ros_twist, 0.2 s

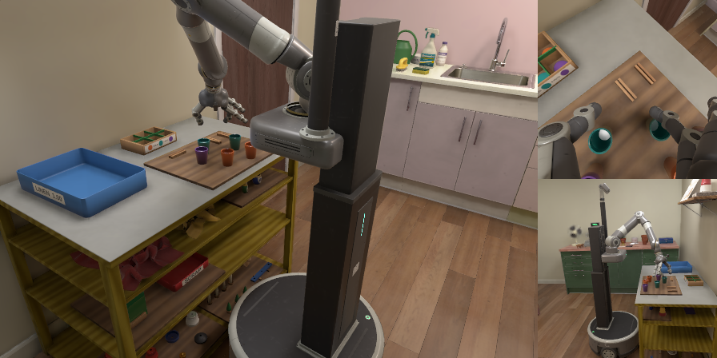R 573 -142 925, 35 -35 -87, -66 -75 4, 80, tips 0 -56 176, 30 125 157, 0 48 178, -30 125 157. Base. Camera -483 980 1433, 51 -73 -45, -82 -58 2

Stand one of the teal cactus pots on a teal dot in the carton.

twist: {linear: {x: -0.190, y: -0.082, z: -0.010}, angular: {x: -0.13, y: -0.22, z: -0.67}}
gripper: {position: 0.073}
thumb: {thumb_x: 0.000, thumb_y: -0.017, thumb_z: 0.002}
index: {index_x: 0.000, index_y: -0.005, index_z: 0.005}
middle: {middle_x: 0.000, middle_y: -0.033, middle_z: -0.005}
ring: {ring_x: 0.000, ring_y: -0.010, ring_z: 0.005}
cmd_vel: {linear: {x: 0.000, y: 0.000}, angular: {z: 0.00}}
